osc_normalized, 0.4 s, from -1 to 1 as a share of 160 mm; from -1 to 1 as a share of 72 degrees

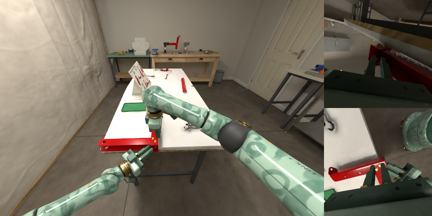R 538 19 129, 4 -8 -100, -100 8 -4, 17. L 512 66 38, 70 -71 1, 71 70 -4, 14. Base. Head 0 35. Camera 178 1 532, 82 0 -58, 0 -100 0

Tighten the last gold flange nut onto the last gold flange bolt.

[0.013, -0.445, 0.059, -0.141, -0.131, 0.474, 0.70, -0.115, 0.241, 0.003, 0.071, -0.059, 0.173, 0.75, 0.000, 0.000, 0.000, 0.000, 0.000]
